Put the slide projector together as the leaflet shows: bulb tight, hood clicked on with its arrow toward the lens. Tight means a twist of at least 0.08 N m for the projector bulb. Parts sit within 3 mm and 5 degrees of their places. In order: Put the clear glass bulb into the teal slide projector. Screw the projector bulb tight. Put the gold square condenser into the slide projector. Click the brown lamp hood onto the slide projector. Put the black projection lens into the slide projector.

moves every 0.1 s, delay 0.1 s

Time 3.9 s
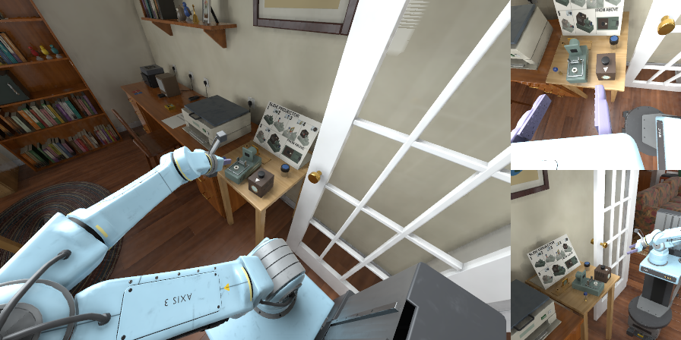C545 R478597367543554572586498449072e440556251 E456544

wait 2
R498500499 B500500498
R497500498500499500500 B500500495
R495500498500498500500 B500500493
R495500497500498500500 B500500491
R493500496500498500500 B500500490
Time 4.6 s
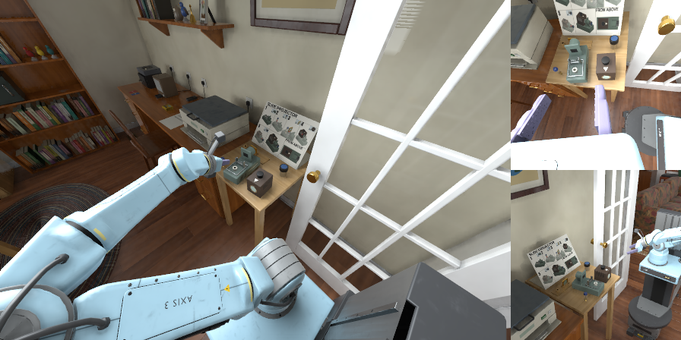C545 R476597366542554573587498451072e441556249 E456544

R492500495500498500500 B500500488
R491500495500497500500 B501500486
R491500495500497500500 B501500483
R490500494500497500500 B500500482
R489500492500496500500 B500500481
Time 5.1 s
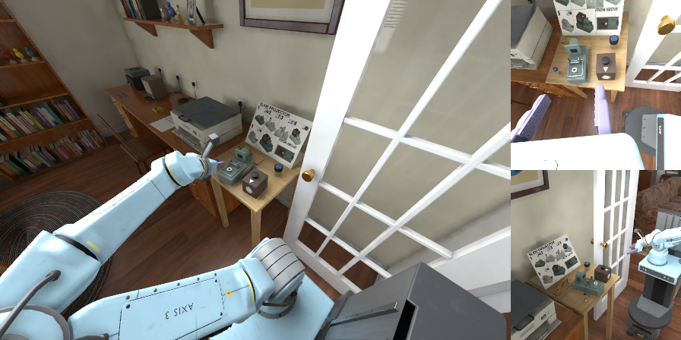C545 R471598363538554575590498456072e443557244 E456544

R488500491500496500500 B500500480
R487500492500496500500 B501500478
R487500491500495500500 B501500478
R487500491500495500500 B500500477
R487500490500496500500 B500500477
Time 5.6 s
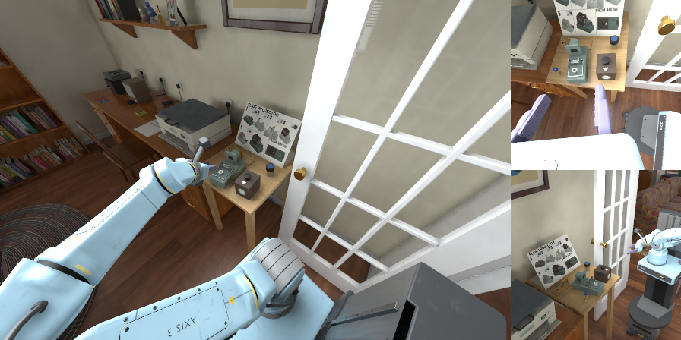C545 R465598359532554578593498463072e446558238 E456544

R487500490500496500500e510499487 B500500476
R487500490500495500500e511498488 B501500476
R488500489500495500500 B501500476
R488500489500495500500 B501500477
R488500489500496500500 B500500477
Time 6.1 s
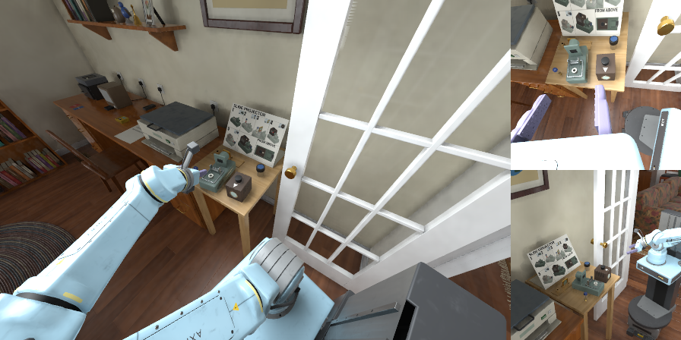C545 R457597352524554581596498472072e451559230 E456544

R490500490500496500500 B500501478
R489500490500496500500 B500500479
R490500490500496500500 B501500480
R492500491500496500500 B500500481
R491500490500497500500 B500500483
